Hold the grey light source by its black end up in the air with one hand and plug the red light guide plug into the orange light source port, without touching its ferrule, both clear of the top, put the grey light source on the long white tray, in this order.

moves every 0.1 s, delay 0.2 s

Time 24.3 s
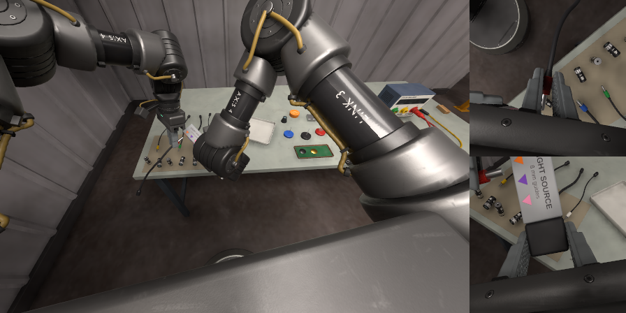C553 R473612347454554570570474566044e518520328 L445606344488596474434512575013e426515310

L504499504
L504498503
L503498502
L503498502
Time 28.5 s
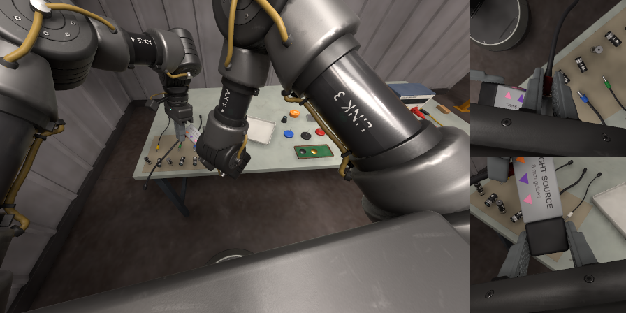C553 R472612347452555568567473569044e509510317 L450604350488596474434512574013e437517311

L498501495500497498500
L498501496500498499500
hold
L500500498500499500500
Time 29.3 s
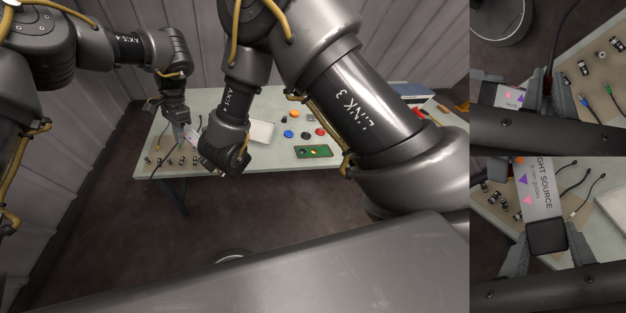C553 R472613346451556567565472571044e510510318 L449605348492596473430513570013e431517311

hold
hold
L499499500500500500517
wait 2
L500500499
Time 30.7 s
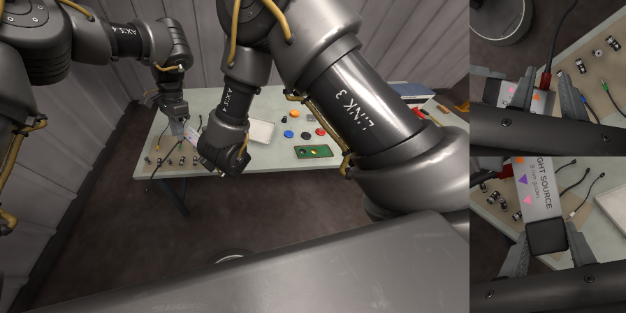C553 R472613346451556567565472570044e510510317 L449599349492596475430513570030e432515310

R520503522492512503500e518491507 L469483500517501498500e443477477
R525504528490516503500 L470487500518501498500e444482474
R528504529489517503500 L474488501516501498500e452487475
R529503529489516503500e538497520 L485492501510501499500
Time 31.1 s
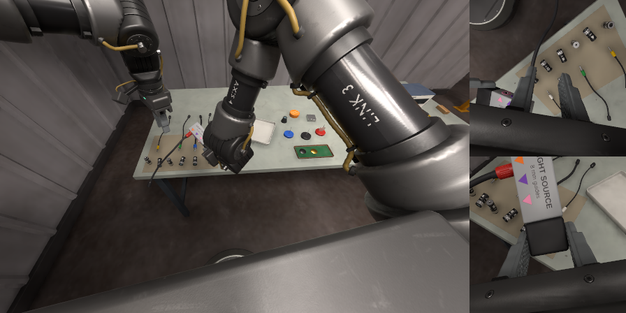C553 R478614352458560568574479564044e514508319 L438591350493600496431499573030e415505303

R528503528489516504500e541500521 L495497500504500500500
R528504529490516504500e538501518
R528504529490516504500e535503515
R527503528490516503500e539508517
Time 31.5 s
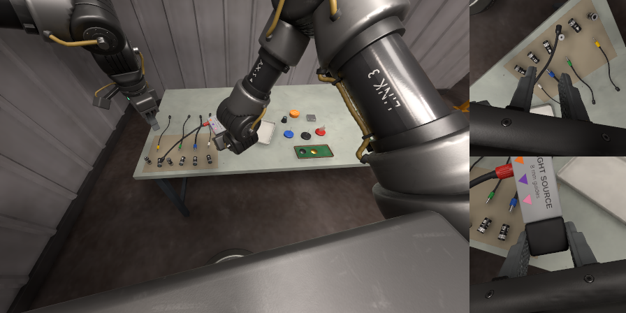C553 R488615363470568567586490549044e528507327 L432588350495600508432490572030e401501296

R526503527491517503500e543514519
R528503528492517503500e542519518
R529504529493517504500e537521515
R529503530494518504500e531520512
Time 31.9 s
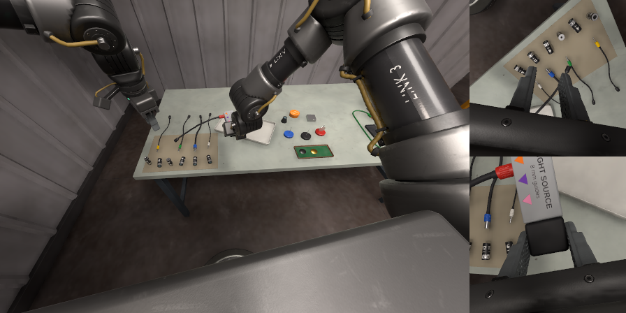C553 R500618376484578561597500525044e544510334 L432588350495600508432491572030e401501296

R528504530495519503500e525521510
R528503529496519502500e517517507
R528503529496519502500
R527503529496518503500
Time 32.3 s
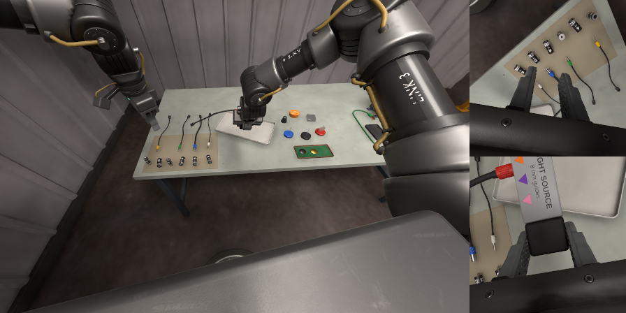C553 R510619387494582556600506502044e557518339 L432588350495600508432491572030e401501296

R528504530497519503500
R529507529497519502500
R528511528497519501500
R524525524497517500500
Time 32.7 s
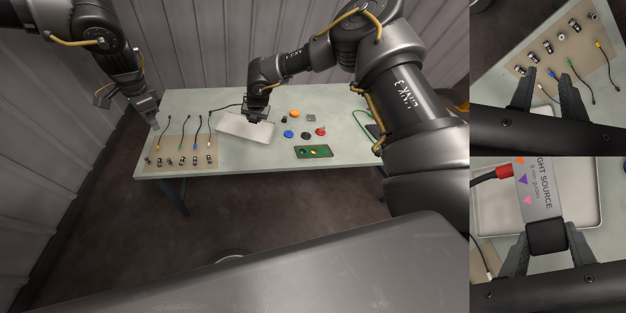C553 R524622401507586550595509471044e561524341 L432588350495600508432491572030e401501296

R518539519498514498500
R511550512499509496500
R505553505500505496500
R501548500500503496500
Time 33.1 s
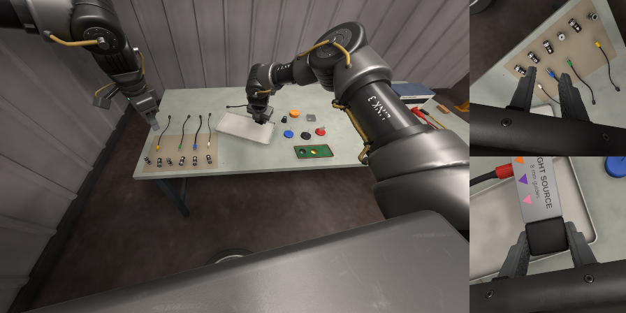C553 R532632410518589543587506451044e556536344 L432588350494600508432490572030e401501296

R500539498500502496500
R499526499
R500518499
R500512500
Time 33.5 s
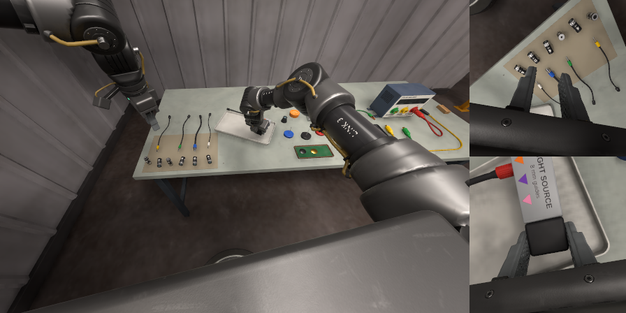C553 R534651411525588540584501446044e547554344 L432588350495600508432491572030e401501296

R500510499
R499505500
hold
hold
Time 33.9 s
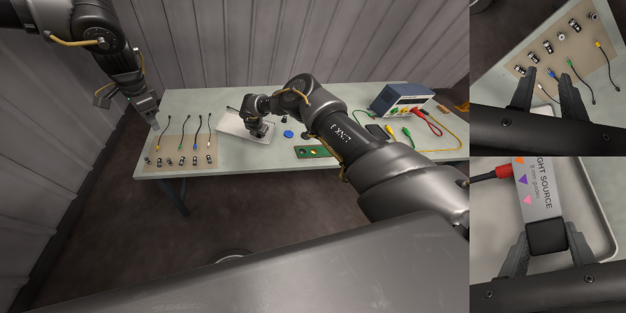C553 R534658411526588540584500446044e545560343 L432588350495600508432491572030e401501296

hold
R501499500500500499500
hold
R500500499
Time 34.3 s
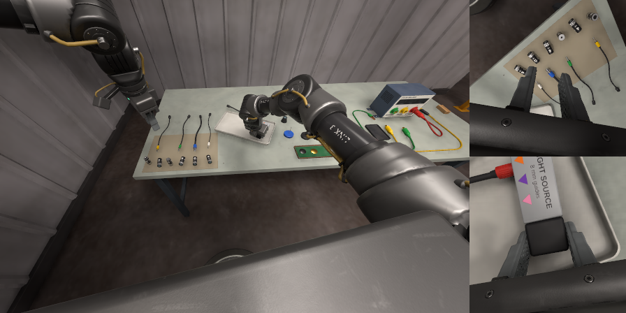C553 R534659411526588540584500446044e545560343 L432588350495600508432491572030e401501296

hold
R500501500500500500520
R500500500
hold
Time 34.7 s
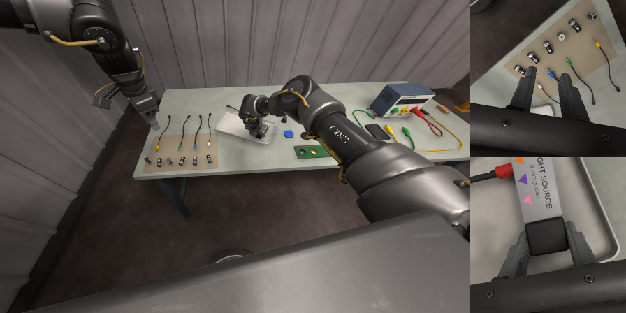C553 R534659411526588540584500446044e545561343 L432588350495600508432491572030e401501296

hold
R499495497
R496485493e508488503
R494475489500499502500e518476504
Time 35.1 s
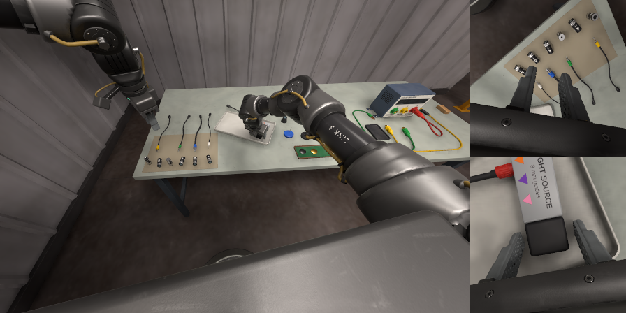C553 R534659411526588540584500446064e544561343 L432588350495600508432491572030e401501296

R492468487501496507500e531465505 Le500499500
R494466488501494511500e542462504
R496469489501493515500
R497471491502492517500 L501499500
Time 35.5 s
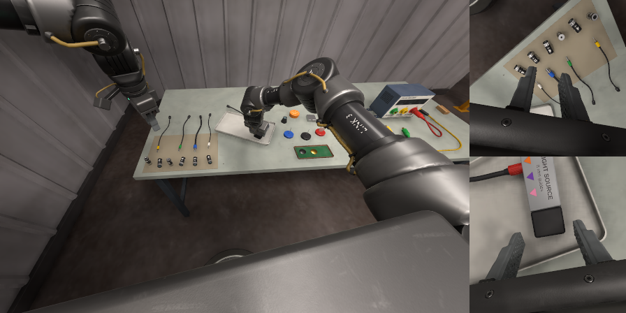C553 R531648407519589542586505449064e552551345 L432589350495600508432491572030e401501296

R497473492502492517500
R497479493501494513500
R498489496500497507500
hold
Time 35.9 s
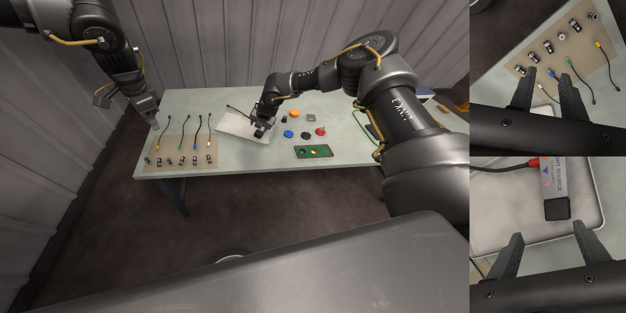C553 R530636403495589545587526459064e573539344 L432588350495600508432491572030e401501296

R499500501500499501500
hold
hold
R501500499
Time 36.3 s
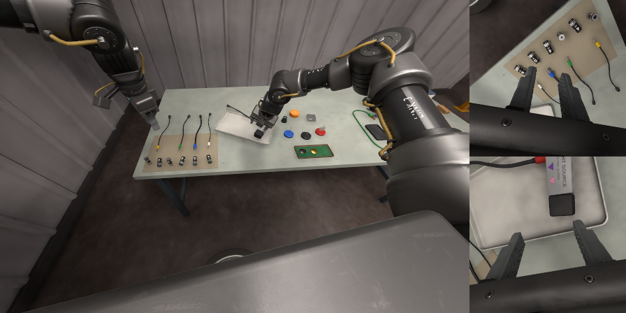C553 R529634403490589545587530461064e579538343 L432588350495600508432491572030e402501296

hold
hold
hold
hold
